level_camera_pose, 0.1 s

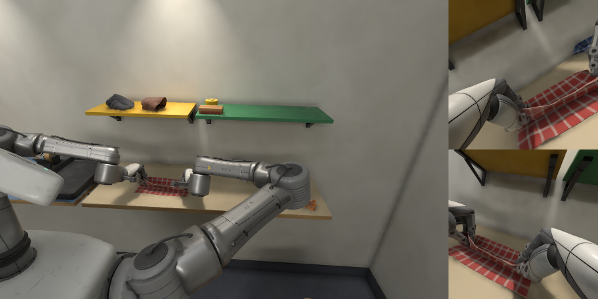R -180 584 860, -43 83 35, 3 -38 92, 0, tips 18 46 134, 25 57 136, 6 57 135, -11 52 131. L -361 595 901, 19 92 34, -13 37 -92, 0, tips 18 -46 134, 27 -54 136, 4 -52 135, -11 -51 131. Base. Camera 622, 1 42 91, 100 -2 0
R455646465457583535503462592000t500500500i500500500m500500500r500500500 L410649475519592534487537408000t500500500i500500500m500500500r500500500 B500500500

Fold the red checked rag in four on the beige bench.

R455646465457583535503462593000t501515494i498488495m500495497 L410649475518592534487536408000t504465481i492522489m502510494
